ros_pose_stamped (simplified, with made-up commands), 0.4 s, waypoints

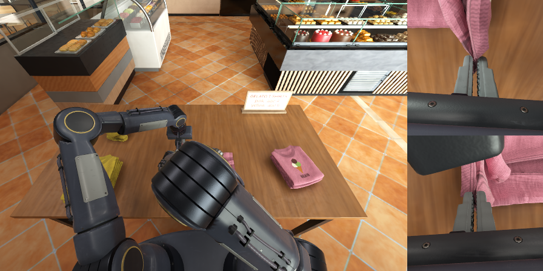R 438 100 941, 48 -1 -87, 0 -100 1, 4. L 577 109 939, 20 -1 -98, -1 100 -2, 5. Base. Head 0 49. Camera 51 2 1593, 66 0 -75, 0 -100 0
right_pose: {position: {x: 0.4382, y: 0.1003, z: 0.9410}, orientation: {x: 0.968, y: 0.004, z: 0.250, w: 0.006}}
right_gripper: {position: 0.0038}
left_pose: {position: {x: 0.5769, y: 0.1086, z: 0.9389}, orientation: {x: -0.004, y: 0.995, z: -0.007, w: 0.099}}
left_gripper: {position: 0.0051}
base: {forward: 0.0000, left: 0.0000, turn_left: 0.000}
head: {pan: 0.000, tilt: 0.850}

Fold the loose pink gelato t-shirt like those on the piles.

right_pose: {position: {x: 0.4397, y: 0.0592, z: 0.9773}, orientation: {x: 0.968, y: -0.001, z: 0.250, w: -0.016}}
right_gripper: {position: 0.0024}
left_pose: {position: {x: 0.5783, y: 0.0667, z: 0.9751}, orientation: {x: -0.002, y: 0.995, z: 0.016, w: 0.098}}
left_gripper: {position: 0.0065}
base: {forward: 0.0000, left: 0.0001, turn_left: 0.000}
head: {pan: 0.002, tilt: 0.850}
